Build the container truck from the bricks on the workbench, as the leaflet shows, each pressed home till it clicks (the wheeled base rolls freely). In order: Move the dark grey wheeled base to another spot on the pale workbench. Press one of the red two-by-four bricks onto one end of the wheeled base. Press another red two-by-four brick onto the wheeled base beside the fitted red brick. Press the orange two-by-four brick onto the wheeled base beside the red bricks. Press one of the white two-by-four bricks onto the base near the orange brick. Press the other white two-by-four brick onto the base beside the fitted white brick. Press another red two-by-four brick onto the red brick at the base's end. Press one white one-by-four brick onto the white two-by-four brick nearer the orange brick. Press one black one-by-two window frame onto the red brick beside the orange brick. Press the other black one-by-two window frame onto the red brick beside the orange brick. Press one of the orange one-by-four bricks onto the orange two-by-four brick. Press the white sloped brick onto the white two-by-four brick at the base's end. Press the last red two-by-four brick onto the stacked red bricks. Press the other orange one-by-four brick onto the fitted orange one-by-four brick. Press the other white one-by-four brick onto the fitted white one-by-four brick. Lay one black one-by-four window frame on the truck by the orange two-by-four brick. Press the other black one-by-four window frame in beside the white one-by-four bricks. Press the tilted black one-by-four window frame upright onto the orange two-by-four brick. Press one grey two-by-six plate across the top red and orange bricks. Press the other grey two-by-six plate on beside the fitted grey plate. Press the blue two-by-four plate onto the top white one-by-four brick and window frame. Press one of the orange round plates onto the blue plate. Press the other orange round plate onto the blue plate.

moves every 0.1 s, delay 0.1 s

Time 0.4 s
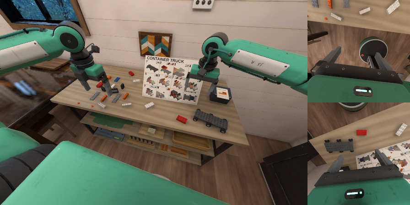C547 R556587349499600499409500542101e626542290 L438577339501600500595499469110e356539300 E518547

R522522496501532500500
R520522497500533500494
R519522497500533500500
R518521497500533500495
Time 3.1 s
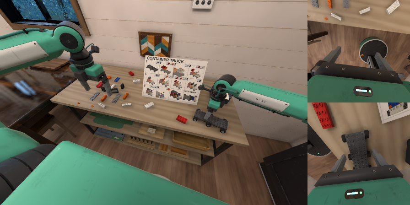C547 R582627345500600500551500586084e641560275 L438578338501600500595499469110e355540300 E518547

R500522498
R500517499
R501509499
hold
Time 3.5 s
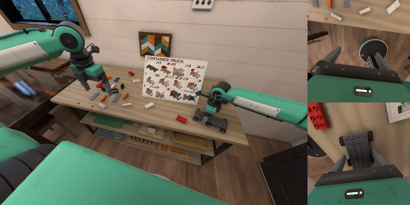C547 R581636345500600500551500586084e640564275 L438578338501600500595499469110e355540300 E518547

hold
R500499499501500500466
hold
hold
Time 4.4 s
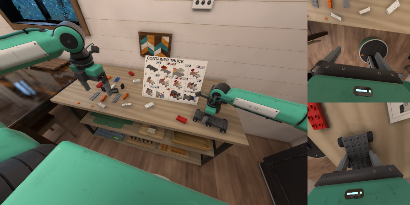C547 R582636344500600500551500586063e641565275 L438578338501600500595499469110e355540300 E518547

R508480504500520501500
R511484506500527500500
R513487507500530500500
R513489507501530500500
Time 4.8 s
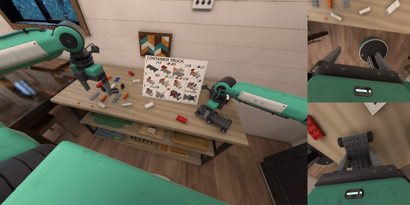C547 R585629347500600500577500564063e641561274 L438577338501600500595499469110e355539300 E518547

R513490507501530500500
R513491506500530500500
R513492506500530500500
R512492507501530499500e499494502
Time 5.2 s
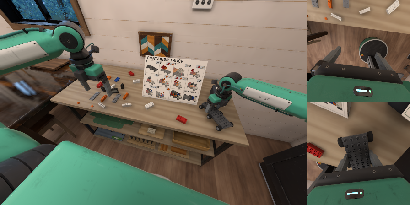C547 R591625350500600500597500523063e642560274 L438577338501600500595499469110e355539300 E518547

R513492508501531499500
R514492508500531500500
R515493508500530500500
R515495508500528500500
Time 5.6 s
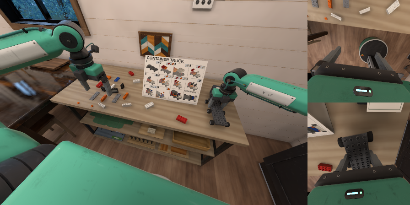C547 R597622354500600500597500477063e642558274 L438577338501600500595499469110e355539300 E518547

R513499507500522500500
R511502505501516500500
R506502502501508500500
R502500500500503500500
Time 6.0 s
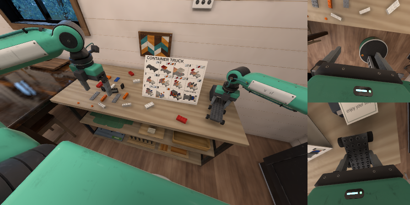C547 R602622358500600500586500449063e642558274 L438577338501600500595499469110e355539299 E518547

hold
R500499499
hold
R500496499e499496502 L500496499e501495501
R500492499e499491502 L500492499e501490501
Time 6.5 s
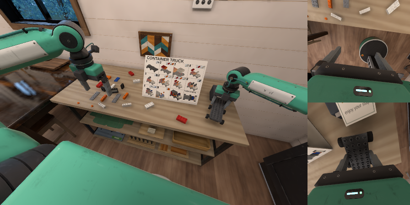C547 R602622358500600500585500448063e642558274 L438577338501600500595499469110e355539299 E518547

R500486499e499487502 L500487499e501486502
R500482498e499484501 L501483498e501482502
R500478498e499481501 L501478498e501478502
R500474499e499478501 L500474499e502476502
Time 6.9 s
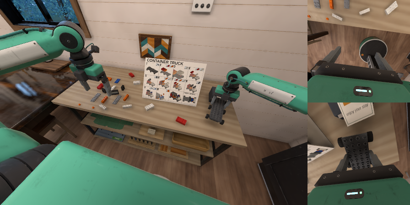C547 R602622358500600500586500448063e642558274 L438577338501600500595499469110e355540299 E518547

R501472499e499476502 L500472499e502475502
R500476499e499479502 L500475498e501477502
R500476499e499479502 L500477499e501476502
R500477499e499478502 L500478499e501476501
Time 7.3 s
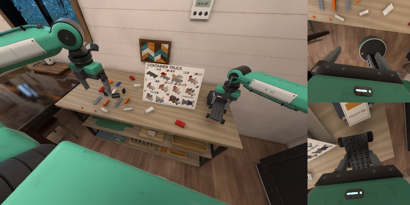C547 R602621358500600500586500448063e642556274 L438576338501600500595499469110e355538300 E518547

R500477499e499479501 L501477498e501477502
R500478499e499480502 L501477498e501477502
R501477499e499479502 L500478499e501476501
R501477498e499479501 L500478499e501477501
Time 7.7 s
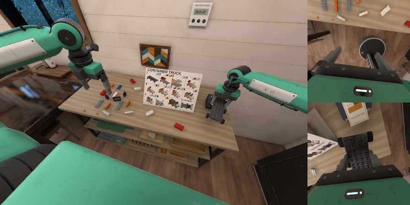C547 R602621358500600500586500448063e642557274 L438576338501600500595499468110e356539300 E518547

R500478498e499480501 L500478499e501478502
R500479499e499480502 L500479498e501478502
R500478499e498479502 L500478498e501477501
R500478499e499480502 L501478498e501477502
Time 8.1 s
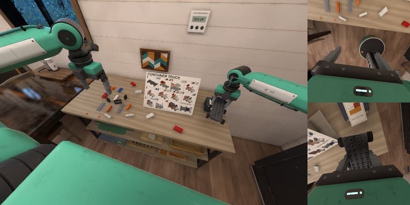C547 R602621358500600500586500448063e642557274 L438576338501600500595499469110e355539299 E518547

R500478499e499480502 L501478499e501477502
R501477499e499479502 L500478499e501476502
R500477498e499478502 L500477499e501476501
R500478498e499479502 L500478498e501478502
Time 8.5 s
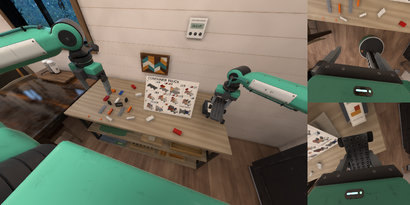C547 R602621358500600500586500448063e642556274 L438576338501600500595499469110e355538299 E518547

R500478498e499480502 L500478498e501478502
R501478499e499480502 L500479498e501476502
R500480499e498480502 L501481499e501477501
R500485499e498483502 L501485499e501481501
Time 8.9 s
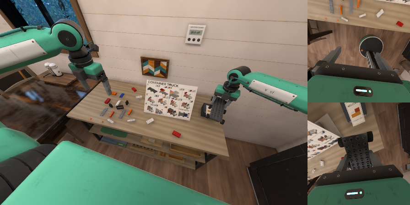C547 R602621358500600500586500448063e642558274 L438576338501600500595499469110e355539299 E518547

R500490498e499490502 L500490499e501487502
R500494499
L500498498
hold
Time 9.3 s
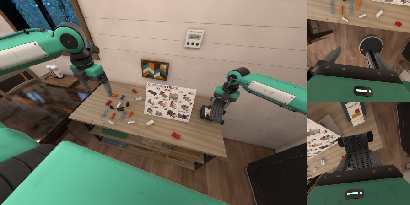C547 R602623358500600500586500448063e642558274 L438578338501600500595499468110e355540299 E518547

hold
hold
hold
B502502504
B506505512
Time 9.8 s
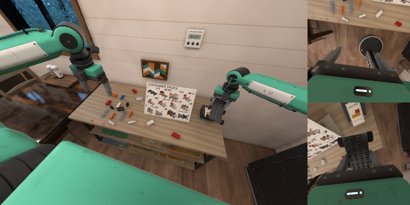C547 R602623358500600500586500448063e641558274 L438578338501600500595499469110e355540299 E518547

B510509522
B514514530
B518518539
B522521547
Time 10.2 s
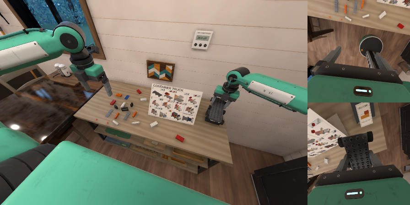C547 R602623358500600500586500448063e641558275 L438577339500600500595500469110e354540300 E518547

R498498499 B525524555
B528528561
B530531568
B532533573
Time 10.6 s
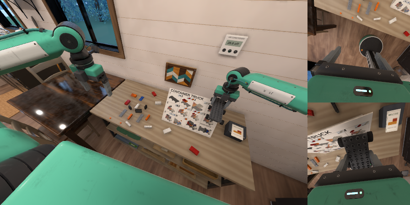C547 R602623358500600500586500448063e641558274 L438577338501600500595499469110e355540300 E518547

B534535577
B535536578
B535538581
B535538581
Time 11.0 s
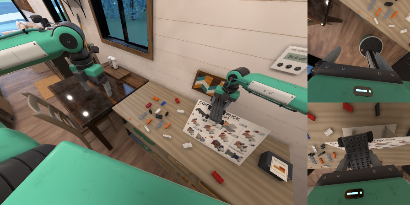C547 R602623357500600500586500448063e641558274 L438578338501600500595499469110e355540299 E518547

B536537581
B535536579
B533535576
B532533573
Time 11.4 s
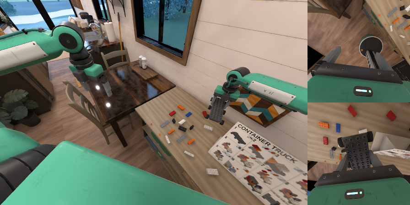C547 R602623357500600500586500448063e642558273 L438578338501600500595499469110e355540298 E518547

B530530568
B528528562
B525526556
B522522548
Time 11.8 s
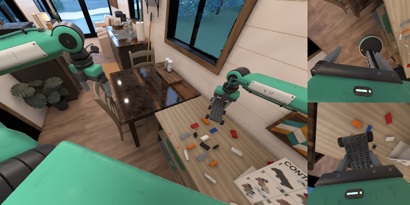C547 R602623357500600500586500448063e642558273 L438578338501600500595499469110e355540299 E518547

B519518541
B515513532
B510510523
B506506513
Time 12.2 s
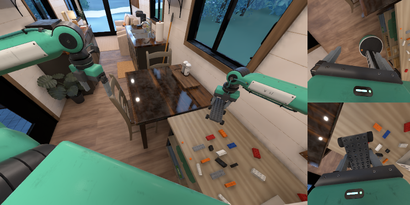C547 R602623357500600500586500448063e642558273 L438578338501600500595499469110e356540298 E518547

hold
hold
hold
hold
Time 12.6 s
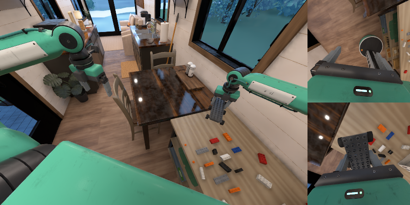C547 R602623357500600500586500448063e642558274 L438577338501600500595499468110e355540299 E518547

hold
hold
hold
hold
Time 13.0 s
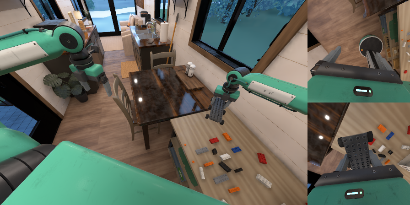C547 R602623358500600500586500448063e642558274 L438578338501600500595499469110e355540299 E518547

hold
hold
E496500
E479501
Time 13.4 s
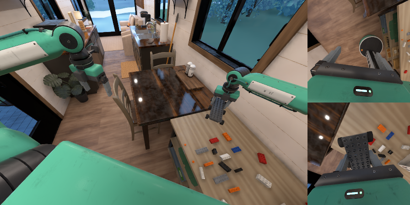C547 R602623358500600500586500448063e641558274 L438577338501600500595499469110e355540299 E518547

E451501
E417502
E387503
E365504
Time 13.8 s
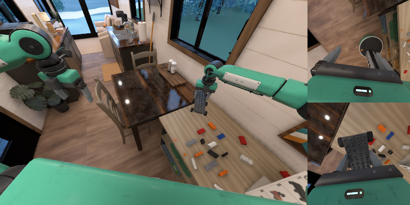C547 R570623377500600500595500469063e628558305 L415577321501600500600499491110e343540264 E505547

E356505
E359504
E376504
E404503
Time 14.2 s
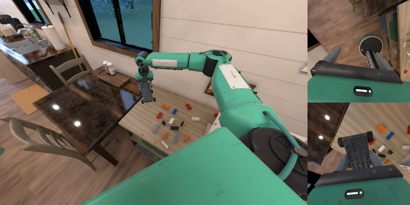C548 R474622391500600500596500529063e563558365 L378577257501600501587499549110e352539169 E470548

E439502
hold
hold
hold
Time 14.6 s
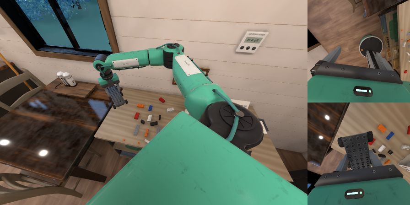C549 R432622378500600500585500553063e525557376 L376577223500600501571499571110e374539132 E455549

hold
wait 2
R501513499
R501529499
R502543499
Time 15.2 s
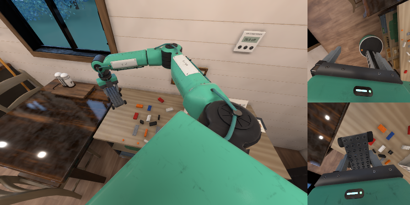C549 R431624378500600500584500554063e523559377 L376577222500600501570499571110e375539131 E454549

R502551500
R502556499500499500500
R501557499
R501556499
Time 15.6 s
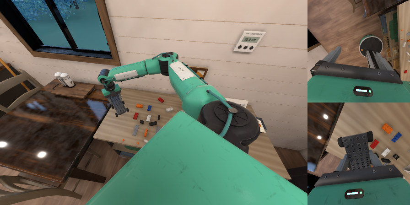C549 R431646378500600500584500554063e521569375 L376577222500600501570499571110e375539131 E454549

R502556499
R502556499e487525491
R501555499e485526489
R501552499
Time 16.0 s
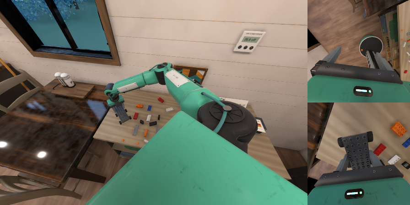C549 R431671377500600500584500554063e516581372 L376577222500600501570499571110e375539131 E454549

R502547499500499500500
R502534499
R502523499
R501511499
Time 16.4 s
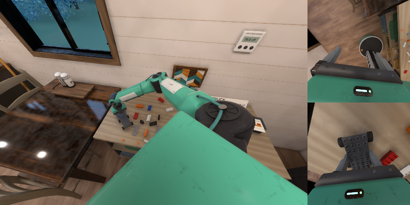C549 R431692377501600500584500555063e512592367 L376577222500600501570499571110e375539131 E454549

hold
hold
hold
hold
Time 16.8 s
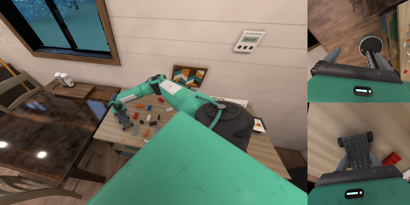C549 R430694378500600500584500555063e510594367 L376577222500600501570499571110e374539131 E454549

hold
hold
R502500499
R502499500500500500510
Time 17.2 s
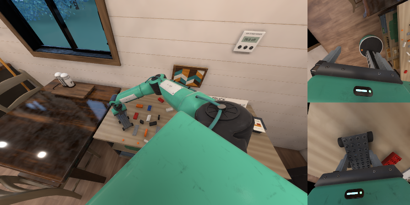C549 R430694378500600500584500555063e510594366 L376577222500600501570499571110e374539131 E454549

R501499500
hold
hold
R502495500
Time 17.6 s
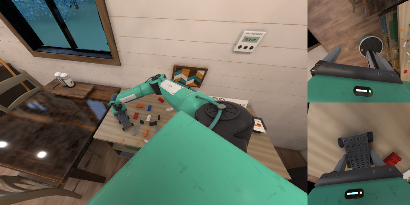C549 R431694377500600500584500555073e511593366 L376577222500600501570499571110e375539131 E454549

R501482500
R505469502500499500500
R525470516500492500500
R548480530499484499503
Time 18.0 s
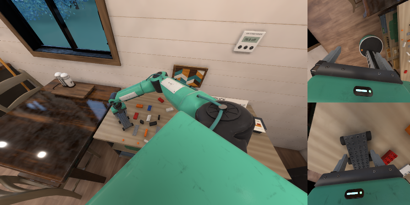C549 R431687378500600500583500556073e513589369 L376577222500600501570499571110e375539131 E454549

R559489537498481499500
R560493538498480498500
R560496538498479498500
R559498537498478498500
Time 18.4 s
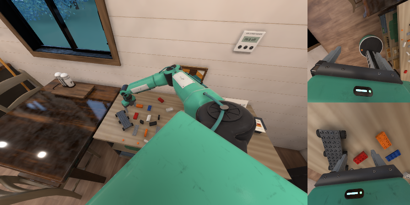C549 R456681394502600499562500578076e537582375 L376577222500600501570499571110e374539131 E454549

R559499535498477498500e533491502
R560499533499476497504
R561499530499475497500
R563500526499474497505
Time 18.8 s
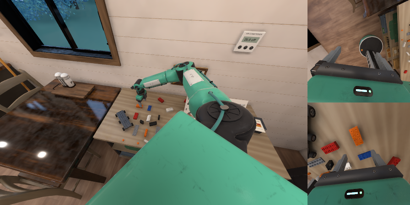C549 R479681408505600498536500593077e549580375 L376577222500600501570499571110e374539131 E454549

R563499523500474498500
R564499520500475497500
R565499517500475497500
R564499514500475497500
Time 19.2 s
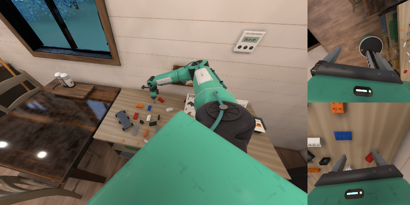C549 R506681418509600500498500600082e566577373 L376577222500600501570499571110e374539131 E454549

R566500510500475497500
R566500506500475498503
R567499503500475498500
R567499501501476498500
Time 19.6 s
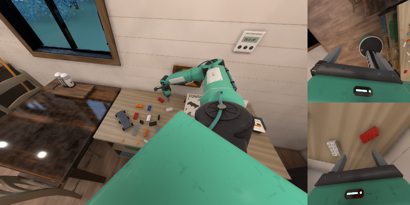C549 R535682423511599505461500592082e582573368 L376577222500600501570499571110e374539131 E454549

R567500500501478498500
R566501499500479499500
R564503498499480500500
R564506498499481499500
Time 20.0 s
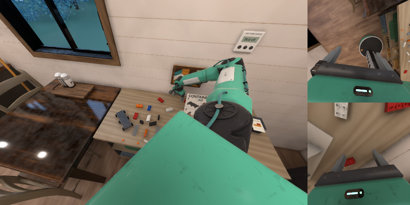C549 R563682424511599510433500574085e597567361 L376577222500600501570499571110e374539131 E454549

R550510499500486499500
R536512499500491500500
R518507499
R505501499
